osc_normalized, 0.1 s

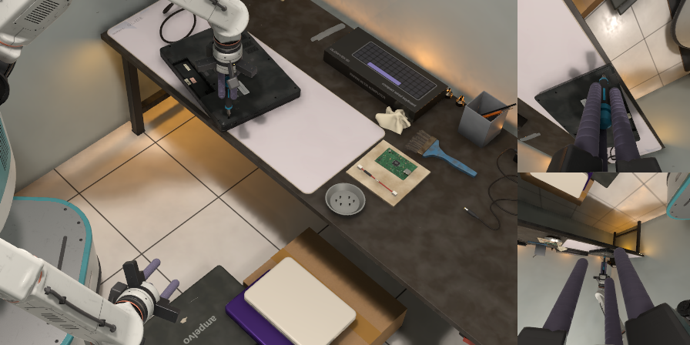R 472 -185 160, 22 79 -57, -70 -28 -66, 48. L 588 371 126, 1 -1 -100, -92 -40 0, 17. Camera 648 -1043 1582, 1 62 -78, 100 2 3

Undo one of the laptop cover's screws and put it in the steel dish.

[0.000, 0.000, 0.000, 0.000, 0.000, 0.000, 0.17, 0.000, 0.000, 0.000, -0.010, 0.006, 0.284, 1.00]
